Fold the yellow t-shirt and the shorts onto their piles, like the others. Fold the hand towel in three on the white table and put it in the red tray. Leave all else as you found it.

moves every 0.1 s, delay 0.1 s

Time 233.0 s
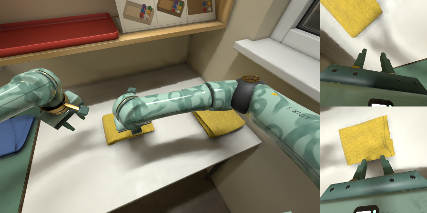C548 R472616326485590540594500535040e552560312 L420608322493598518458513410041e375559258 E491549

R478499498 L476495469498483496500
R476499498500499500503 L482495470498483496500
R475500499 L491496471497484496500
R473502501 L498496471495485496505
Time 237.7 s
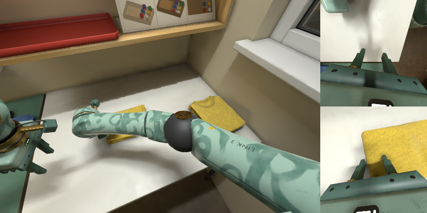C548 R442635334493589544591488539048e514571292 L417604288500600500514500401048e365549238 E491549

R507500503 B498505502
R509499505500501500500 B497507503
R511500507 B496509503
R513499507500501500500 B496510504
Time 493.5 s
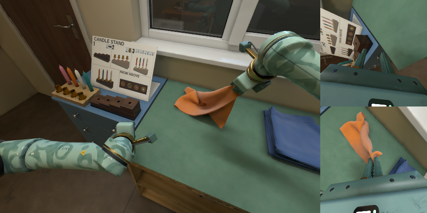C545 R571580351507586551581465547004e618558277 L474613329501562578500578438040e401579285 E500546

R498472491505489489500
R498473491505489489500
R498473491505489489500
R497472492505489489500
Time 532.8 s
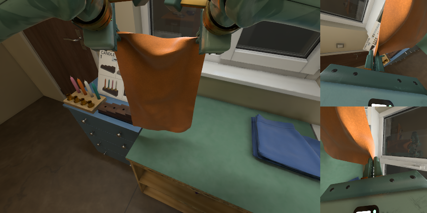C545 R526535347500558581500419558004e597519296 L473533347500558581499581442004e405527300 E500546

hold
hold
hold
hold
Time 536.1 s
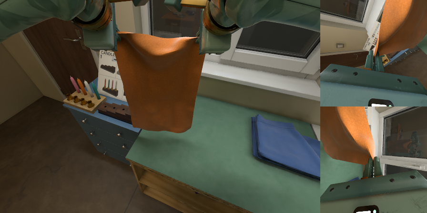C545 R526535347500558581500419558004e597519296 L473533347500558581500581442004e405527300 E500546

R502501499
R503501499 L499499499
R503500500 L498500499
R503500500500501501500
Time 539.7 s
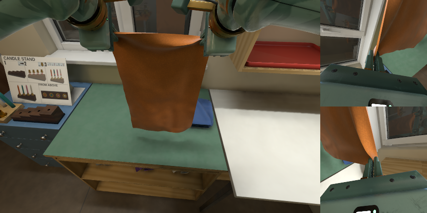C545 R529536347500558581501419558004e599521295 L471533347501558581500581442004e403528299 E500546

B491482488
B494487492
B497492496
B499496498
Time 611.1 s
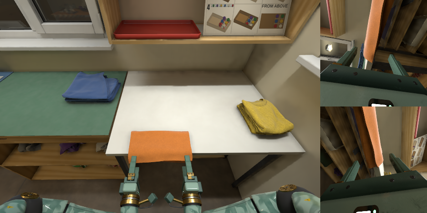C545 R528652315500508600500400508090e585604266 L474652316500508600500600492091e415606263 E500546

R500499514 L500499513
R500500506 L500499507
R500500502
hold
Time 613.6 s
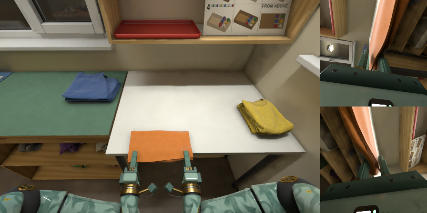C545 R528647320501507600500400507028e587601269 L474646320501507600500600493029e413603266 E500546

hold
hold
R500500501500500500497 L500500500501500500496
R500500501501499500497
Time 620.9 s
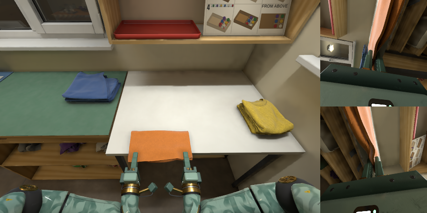C545 R528648321500507600500400507008e587601269 L474647321501507600500600493009e413603266 E500546

R500485506 L499485504e495493508
R500480506 L499481506499499501500
R500476507500501500500 L500477508
R501475509e508488510 L500474510
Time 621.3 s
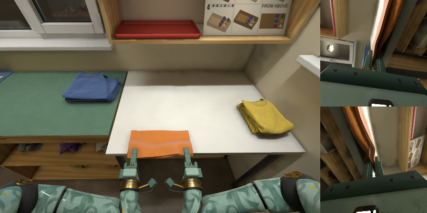C545 R528641323500507600500400507008e589599271 L474641323500508600500600492009e411601268 E500546

R500473511500500500500e508487512 L500473511
R500473511e508487511 L500474512500500500500
R500473512 L500474512
R500473513500500500500 L500473513500500500500
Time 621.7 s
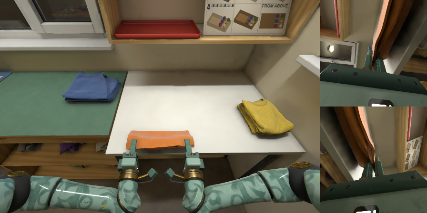C545 R528630327500508600500400508008e592593275 L474630328500508600499600492009e408597272 E500546

R500474512 L500473513
R500474512 L500474513e495487511
R500473513500501500500 L500474512500500500500e496487512
R500473512 L500473512
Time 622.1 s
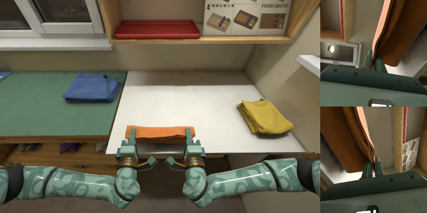C545 R528619333500508600500400508008e595588279 L474619333500509600499600491009e405592276 E500546

R500474511e504486510 L500473511
R500473511500500500500 L500473511500500500500
R500473511 L500473511
R500473510 L500474510499500500500
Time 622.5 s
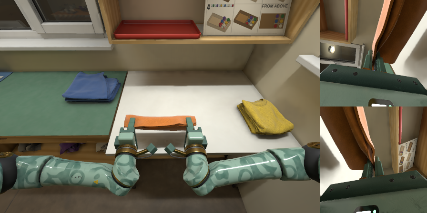C545 R528608338501509600500400509008e597582283 L474607338500509600499600491009e403587280 E500546

R501473510 L499472510e497487509
R500472510500500500500 L499472510e498487510
R500472510499500501500 L500472511e499488509
R500473510 L500473511e499488508
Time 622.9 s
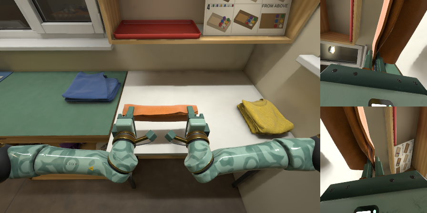C545 R528596342500510600500400510008e599577286 L474596343500510599499599490009e402582284 E500546

R500472510 L500472509500500500500e499488508
R500472509 L500472509499500500500e500488508
R500472509 L500472509e500488508
R501472509500500500500 L500473509e501488507
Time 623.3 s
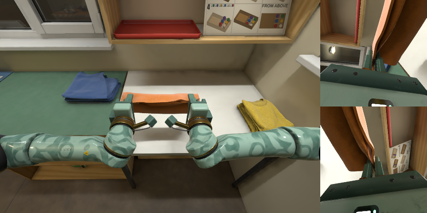C545 R528583347500510599500401510008e600570289 L474582348500511599500599489009e402575288 E500546

R500472508499500500500 L500473508e501488507
R500471507 L500471508500500500500e501487507
R500472506 L500472507499500500500e502488507
R500472506 L500472506e502488507
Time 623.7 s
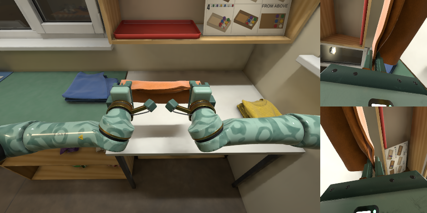C545 R528573350500512599500401512008e600565291 L474573351500511599499599489009e402572290 E500546

R500472505 L500471505e502488507
R500471505 L500471505e503488507
R500471505500501500500 L500472504e503488507
R500471504 L500472504e503487507
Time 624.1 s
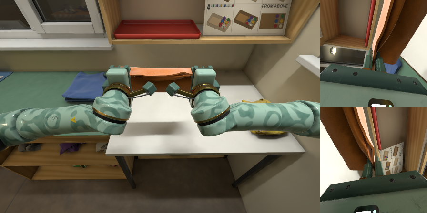C545 R528559353501512599500401512008e600558294 L474559353500512599499599488009e403565294 E500546

R500471504 L500471504e503487507
R500471504500500500500e500482504 L500470504e504486507
R501471504e500481504 L500471504e504486506
R501470503 L500471504e504486506
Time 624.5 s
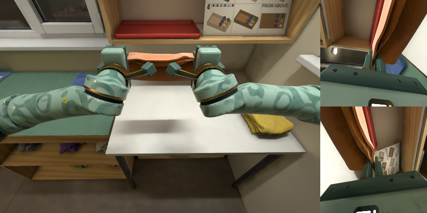C545 R528547355501512599500401512008e599551296 L474547355500512599499599488009e404559297 E500546

R500471503 L500471503e505486506
R500471503 L499471503e504485505
R500470502 L499470502e504484505
R500471501 L500470502
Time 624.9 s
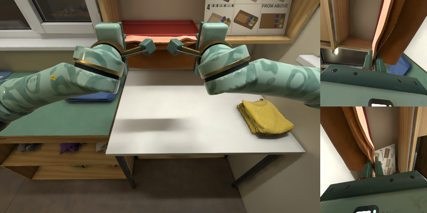C545 R528537356501512599500401512008e599546297 L474536357500512599499599488009e405555298 E500546

R500474501 L500474501
R500477501 L500477501
R500482500 L500482500
R500487500 L500487500
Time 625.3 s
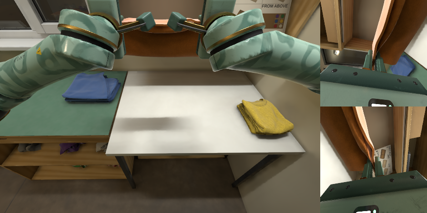C545 R528526357501512599500401512008e597540298 L474526357500512599499599488009e407549300 E500546

R500493500
hold
L500499499
L500499499
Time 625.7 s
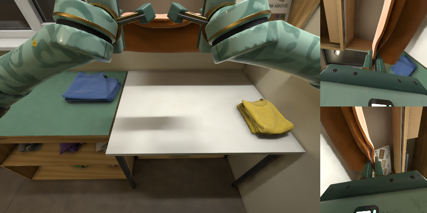C545 R528524357501512599500401512008e597538298 L474523358500512599499599488009e408547301 E500546

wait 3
B502500500
B505500500
B508500500
L500500501499500500500 B510501500
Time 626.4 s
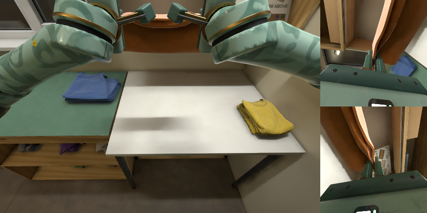C545 R528524357501512599500401512008e597538299 L474523358500512599499599488009e408547302 E500546

B513501500
R500499499 B516501500
B518501500
B520501500
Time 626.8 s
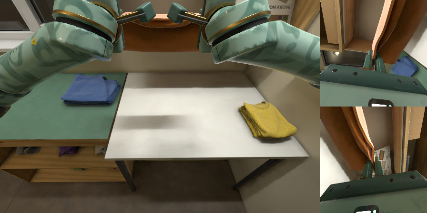C545 R528524357501512599500401512008e597538298 L474523358500512599499599488009e408547301 E500546

B521501500
B523501500
B524501500
B525502501
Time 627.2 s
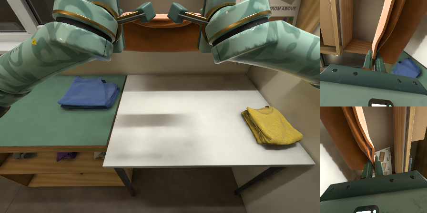C545 R528524357501512599500401512008e597538298 L474523358500512599499599488009e408547301 E500546

B526502501
B526501500
B526501500
B526502500
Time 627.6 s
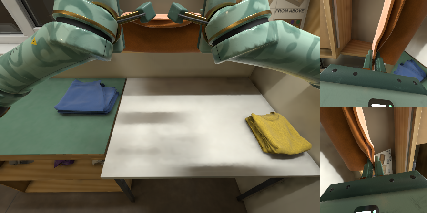C545 R528524357501512599500401512008e597538298 L474524358500513599499599487009e409547301 E500546

B525502500
B524501500
B523501500
B521501500
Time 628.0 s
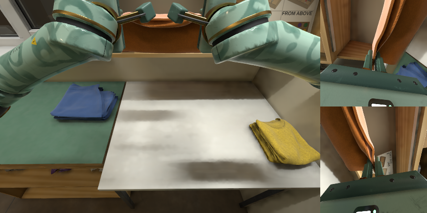C545 R528524357501512599500401512008e597538298 L474524358500513599499599487009e409547301 E500546

B519501500
B517501500
B515501500
B513501500
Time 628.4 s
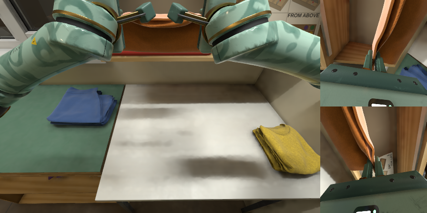C545 R528524357501512599500401512008e597538298 L474524358500513599499599487009e408547301 E500546

B510500500
B507500500
hold
hold
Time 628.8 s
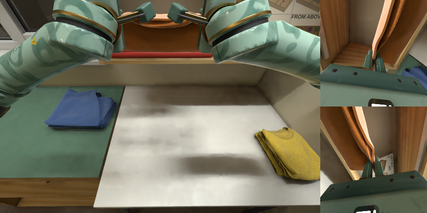C546 R528524357501512599500401512008e597538298 L474524358500513599499599487009e408547301 E500546

hold
hold
hold
hold
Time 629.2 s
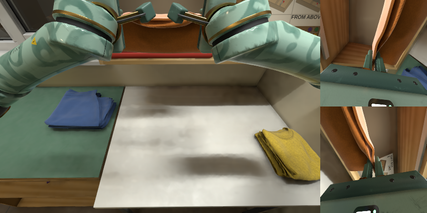C545 R528524357501512599500401512008e597538298 L474523358500512599499599488009e408547301 E500546

hold
hold
hold
hold
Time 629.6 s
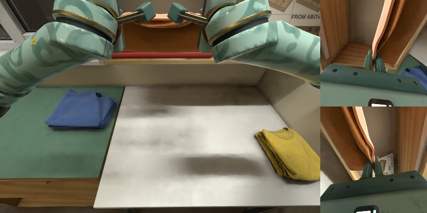C545 R528524357501512599500401512008e597538298 L474523358500512599499599488009e408547301 E500546

hold
hold
hold
hold
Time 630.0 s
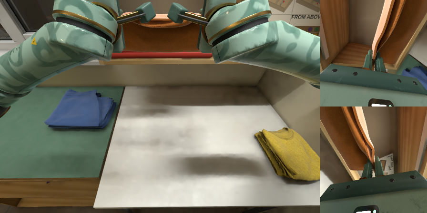C545 R528524357501512599500401512008e597538298 L474523358500512599499599488009e408547301 E500546

hold
hold
hold
hold
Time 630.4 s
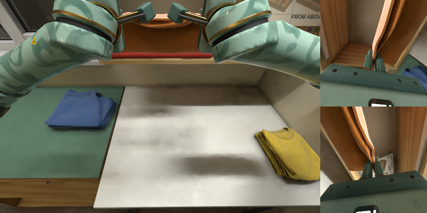C545 R528524357501512599500401512008e597538298 L474523358500512599499599488009e408547301 E500546

hold
hold
hold
hold
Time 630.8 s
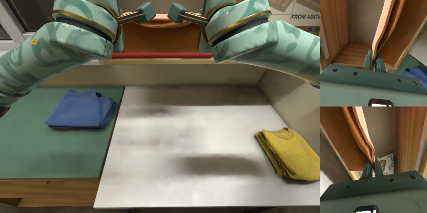C545 R528524357501512599500401512008e597538298 L474523358500512599499599488009e408547301 E500546

R500499502 L500499502
R501499506 L501499506
R501500510 L501500510
R502500513 L501500513
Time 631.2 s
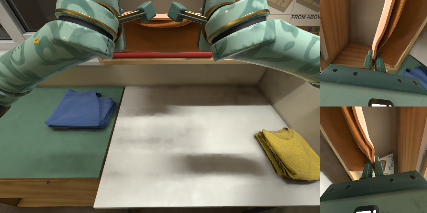C545 R528524360501512599500401512008e597538298 L475523360500513599499599487009e409547301 E500546

R502500515 L502500515
R502499517 L502499517
R502499518 L502500519
R502500519 L502500519
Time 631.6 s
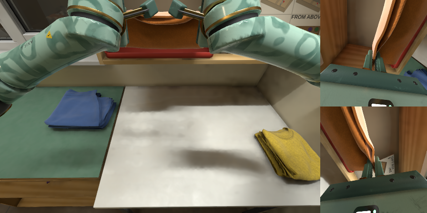C545 R529524366501512599500401512008e597538298 L475524367500513599499599487009e410546302 E500546

R502500519 L502500518
R502500518 L501500518
R502500518 L501500518
R501500518 L501500519
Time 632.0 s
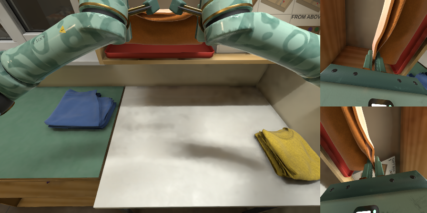C545 R530524375501512599500401512008e596538299 L476524375500513599499599487009e411545302 E500546

R501500518 L500500519500501499500
R501501518 L500501518
R500501518499500500500e495495502 L500501518e504494502
R500501518 L500501518
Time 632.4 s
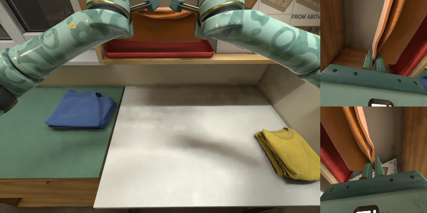C545 R530525383501512599500401512008e594538300 L477525384501513599500599487009e413544303 E500546

R501501518 L500501518500500500500
R500502518 L500503518499500500500
R500503519 L500503518
R500503519499500501500 L500503518
